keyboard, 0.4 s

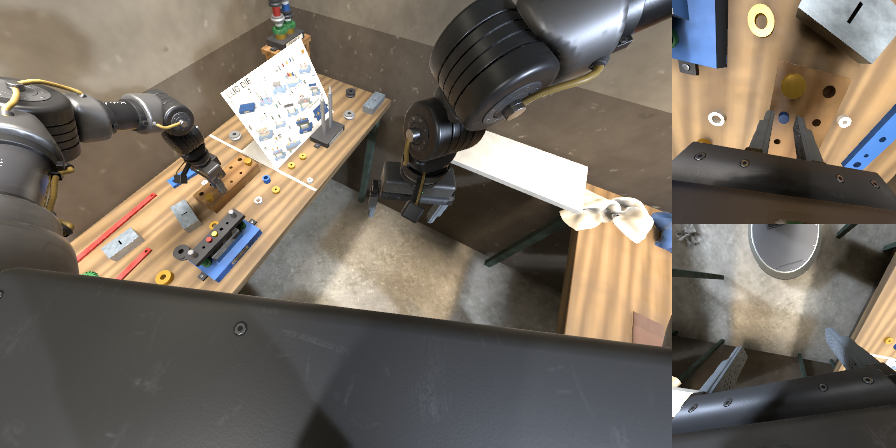R 133 402 245, 0 100 0, -99 0 12, 110. L -405 634 495, 0 100 -1, -85 1 53, 28. Base. Camera 699, 0 88 48, 100 0 0

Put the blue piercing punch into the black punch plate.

L> f6
